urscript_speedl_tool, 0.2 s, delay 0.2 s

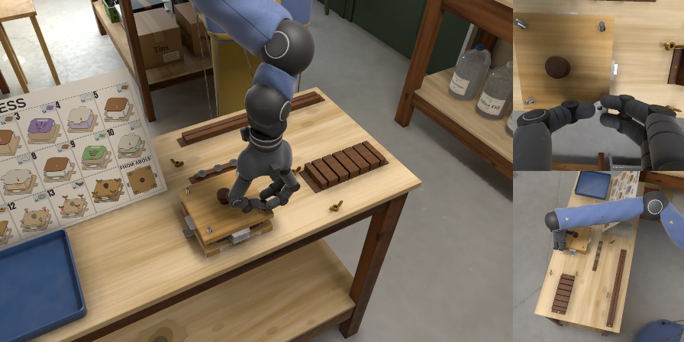R 10 687 597, -3 100 1, 90 2 44, 6, tips 0 -16 158, 15 12 159, -15 13 159. Base. Camera 1626, 0 70 71, 100 0 0

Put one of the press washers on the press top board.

speedl(in_tool([-0.003, 0.000, 0.023, 0.00, 0.00, 0.00]), a=5)
rq_move(249)
set_thumb([0.000, 0.000, 0.000])
set_index([0.000, 0.000, 0.000])
set_middle([0.000, 0.000, 0.000])
set_base([0.000, 0.000, 0.00])
